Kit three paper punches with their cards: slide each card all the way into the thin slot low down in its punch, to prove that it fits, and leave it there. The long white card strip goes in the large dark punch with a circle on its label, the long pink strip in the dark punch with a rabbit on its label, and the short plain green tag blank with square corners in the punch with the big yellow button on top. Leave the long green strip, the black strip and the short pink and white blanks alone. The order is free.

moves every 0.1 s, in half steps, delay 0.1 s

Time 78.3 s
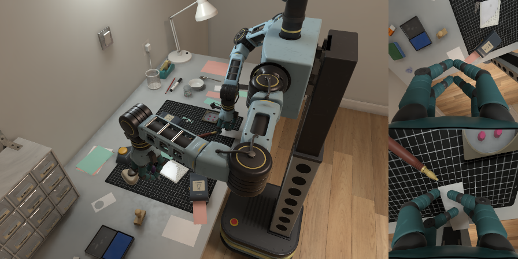C545 R528738498500600500554500584025t518464631i519505626m481532631r481495626e555657565 L458673382500600500574500567000t518507630i519493630m481494630r481507630e524622344

R362456537504500505500t501496499i500529503m500508499r500471503
R343470538t500503500m500502500
R336476541503500507500t500503500i500508500r500492500 Lr500497498
R333478540503500507500
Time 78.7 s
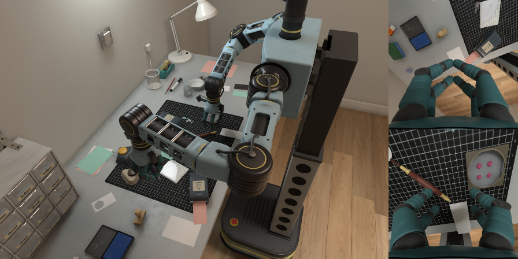C545 R510732503499600502554499584066t519456631i519538631m481543631r481462631e550653563 L458673382500600500574500567000t518507630i519493630m481494630r481507630e524622344

R334478542504500509500
R342484541504500509500 Lr500497499
R351490541r500499500
R370498540
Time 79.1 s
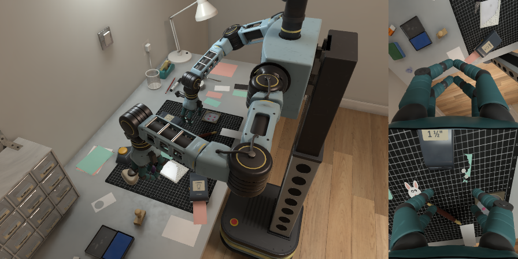C545 R481729510496600504554499584068t519457631i519542631m481543631r481458631e539650553 L458673382500600500574500567000t518507630i519493630m481494630r481507630e524622344

R391502541502500506500
R426504531
R455504522
R479502512
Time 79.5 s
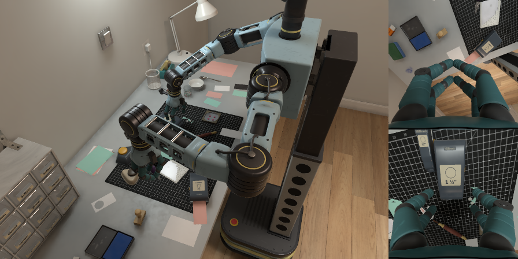C545 R466729514495600504554499584069t519457631i519542631m481543631r481458631e534649545 L458673382500600500574500567000t518507630i519493630m481494630r481507630e524622343

hold
R497500503
hold
hold
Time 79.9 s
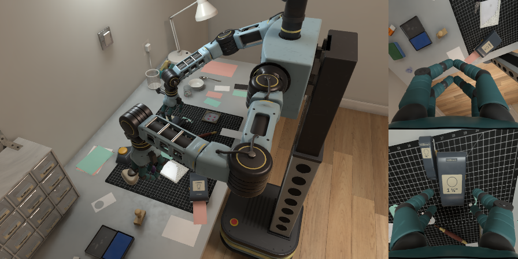C545 R463729516493600505554500584069t519457631i519542631m481543631r481458631e533649542 L458673382500600500574500567000t518507630i519493630m481494630r481507630e524622343

hold
Lt500497499
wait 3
R504516499500498500500
R503532497 Lt500498499
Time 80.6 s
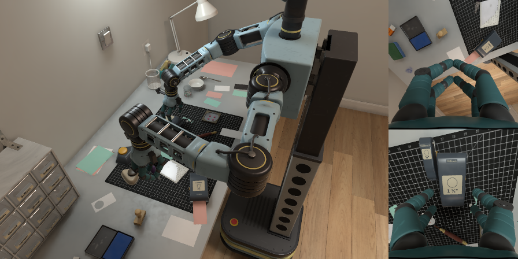C545 R463730516493600505554500584069t519457631i519542631m481543631r481458631e533650542 L458673382500600500574500567000t518506630i519493631m481494630r481507630e524622343

R503544497
R503544497
R504542499
R504538500
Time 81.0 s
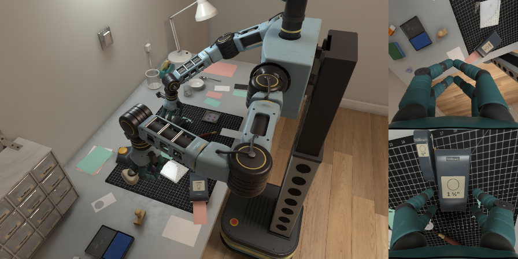C545 R463736515494600505553499585069t519457631i519542631m481543631r481458631e533652538 L458673382500600500574500567000t518506630i519493631m481494630r481507630e524622343

R503526503
Lm500504498
hold
R503500501 Lr500496499
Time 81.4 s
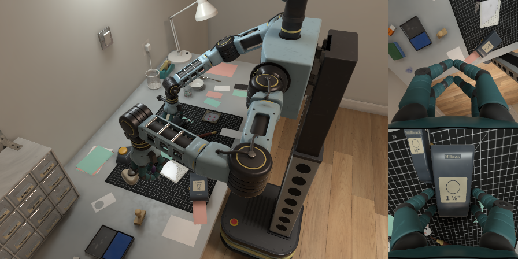C545 R463740515493600505553499585069t519457631i519542631m481543631r481458631e533654536 L458673382500600500574500567000t518506630i519493631m481494630r481507630e524622343

Lm500504499
hold
Rt500505500i500494500m500495500r500506500
Rt500511500i500488500m500489500r500512500
Rt500511500i500488500m500489500
Rt500501500i500498500m500499500r500501500
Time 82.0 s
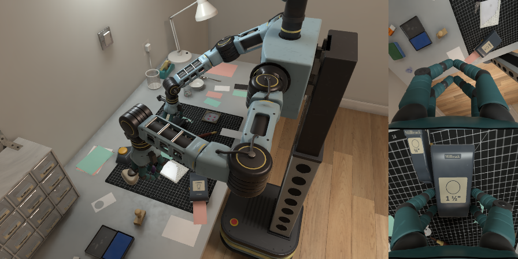C545 R463740515493600505553499585060t519462631i519538631m481539631r481462631e533654536 L458673382500600500574500567000t518506630i519493631m481494631r481507631e524622343

Rt500511498i500481497m500483497r500518497
Rt500524494i500463488m500464489r500537488
Rt500533489i500451479m500453480r500548479
Rt500531489
R504494500
R506476500t500530490i500452478
R510454498
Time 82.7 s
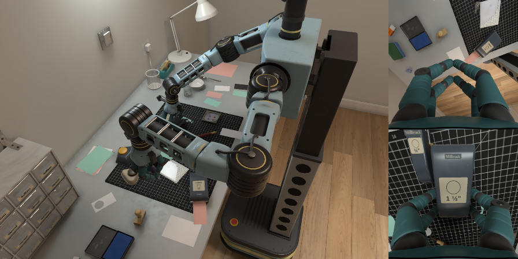C545 R463740515493600505553499585053t519466630i519535631m481535631r481466631e533654536 L458673382500600500574500567000t518506630i519493631m481494631r481507631e524622343

R524428491
R545416484 Lm500503498
R576422475
R603438468500498500500 Li500503498
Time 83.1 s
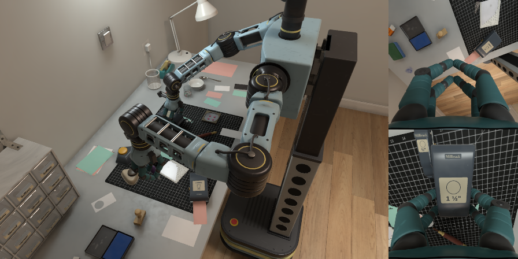C545 R466730514493600505553500585053t519466630i519535631m481535631r481466631e535649547 L458673382500600500574500567000t518506630i519493631m481494631r481507631e524622343

R627464461500496500500
R638482459499492498500
R647498458499492498500
R648504457499492498500 Li500503499
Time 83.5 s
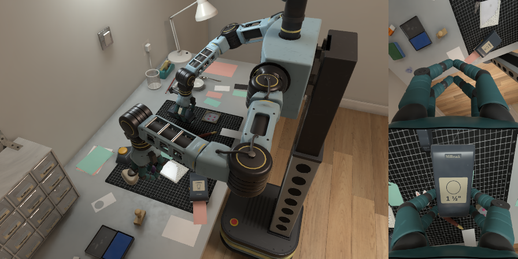C545 R484725508492600505551500586053t519466630i519535631m481535631r481466631e542648558 L458673382500600500574500567000t518506630i519493630m481494630r481507631e524622343

R648508457499492498500
R648508455499490498500
R648510455499490498500
R648510457499490498500
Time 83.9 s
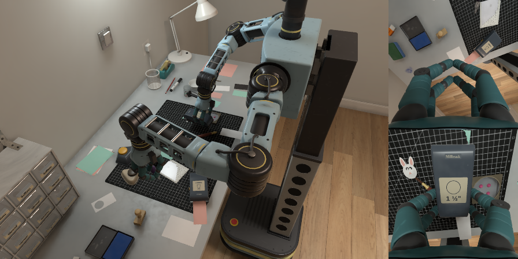C545 R504726502492600505548500588053t519466630i519535631m481535631r481466631e547650563 L458673382500600500574500567000t518506630i519493630m481494630r481507631e524622344

R650510456499492498500
R648508457499492498500
R648508457499492498500
R648508457499490498500
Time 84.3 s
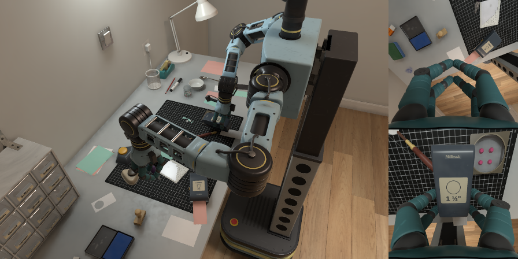C545 R529728495492600504543500590053t519466630i519535631m481535631r481466631e553656564 L458673382500600500574500567000t518506630i519493630m481494630r481507631e524622344

R648508455499490498500
R646508456500490500500e515546473
R646508456500492500500e514552464
R647508458500492500500
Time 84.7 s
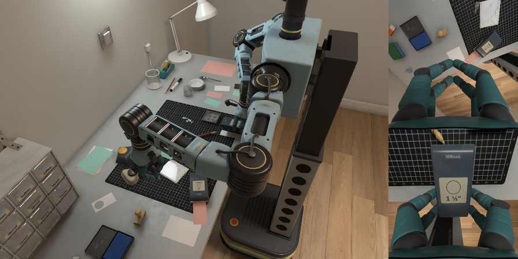C545 R548729489492600504539500592053t519466630i519535631m481535631r481466631e556661562 L458673382500600500574500567000t518506630i519493630m481494630r481507631e524622344

R644514456499492498500
R638522457
R620536461e507552435
R599548468e484534431
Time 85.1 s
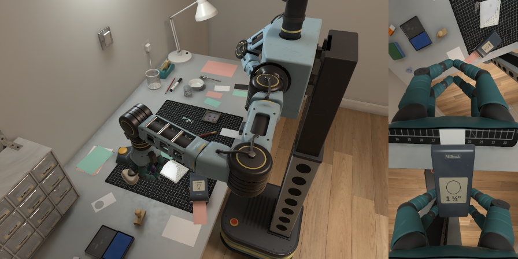C545 R570732482492600503535500594053t519466630i519535631m481535631r481466631e559670555 L458673382500600500574500567000t518506630i519493630m481494630r481507631e524622344

R567554478e472518440
R541554488e474508455 Li500504499
R522542496e483502472
R511526500
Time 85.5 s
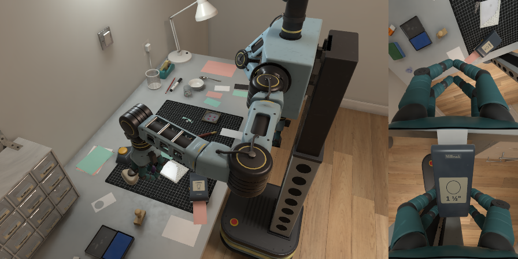C545 R583741478492600503535500594053t519466630i519535631m481535631r481466631e556675545 L458673382500600500574500567000t518506630i519493630m481494630r481507631e524622344

R506512500 Lr500497498
hold
hold
Lr500497499
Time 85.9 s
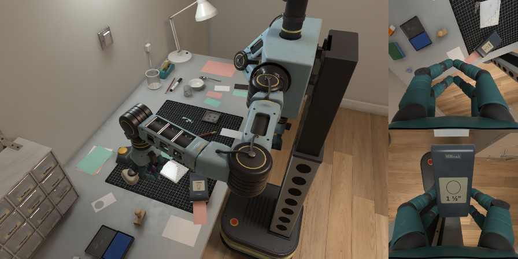C545 R583743478493600503535500594053t519466630i519535631m481535631r481466631e555675544 L458673382500600500574500567000t518506630i519493631m481494630r481507630e524622344

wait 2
R494498502
R488498503
R484498504
R485498506501500502500
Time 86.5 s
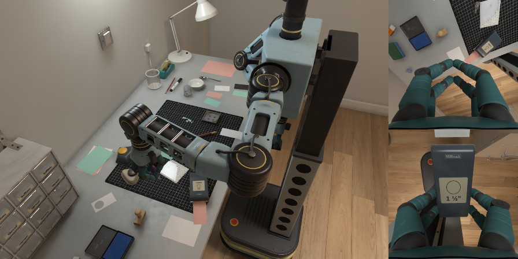C545 R583743478493600503535500594053t519466630i519535631m481535631r481466631e555674544 L458673382500600500574500567000t518506630i519493631m481494630r481507630e524622344

R487498505
R490498506
R493498505
hold
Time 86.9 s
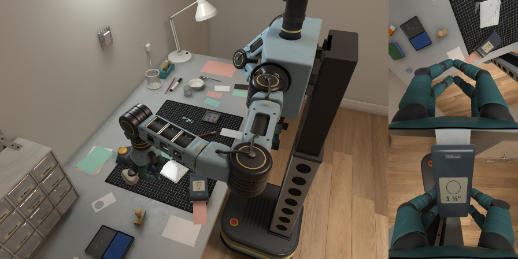C545 R580743478492600503535500594053t519466630i519535631m481535631r481466631e554673545 L458673382500600500574500567000t518506630i519493631m481494630r481507630e524622344

hold
R500498500
hold
hold
hold
